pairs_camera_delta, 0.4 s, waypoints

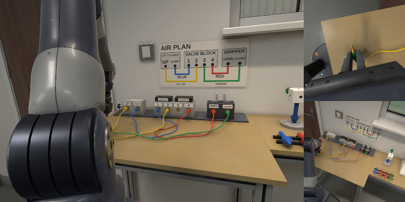R -211 106 702, -19 94 30, 18 -26 95, 13. Camera 318, -6 -97 -25

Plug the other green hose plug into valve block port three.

position x=+73 y=-46 z=+19 rotation rx=+1.4 ry=+23.7 rz=+6.1 grip=-13
